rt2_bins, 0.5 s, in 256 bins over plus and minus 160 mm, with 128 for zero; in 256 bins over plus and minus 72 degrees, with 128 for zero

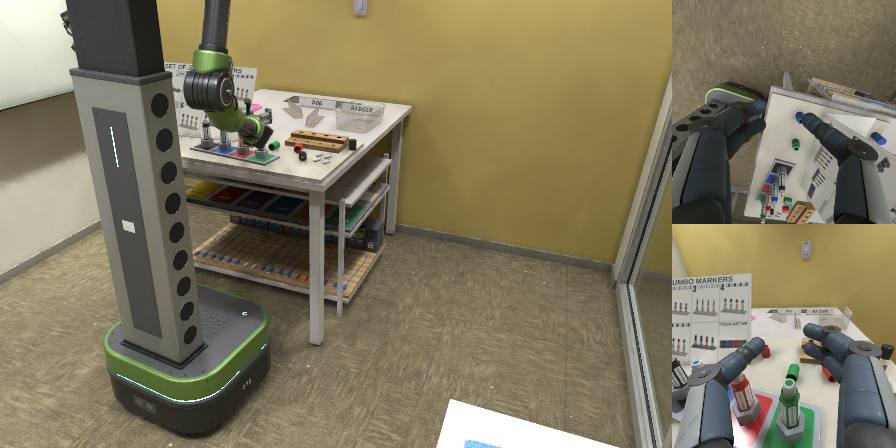R 398 -62 937, 96 29 3, 29 -96 4, 42, tips 0 -30 145, 12 29 147, -12 29 147. L 275 567 1006, 0 0 -100, 97 26 0, 39, tips 0 29 146, 12 -27 147, -12 -27 147. Base. Camera -1124 -1146 1437, 80 40 -45, 46 -89 2

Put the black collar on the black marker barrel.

0 160 124 148 68 106 154 170 128 128 128 128 128 128 128 128 128 128 128 128 128 128 128 175 128 128 128 128 128 128 128 128 128 128 128 128
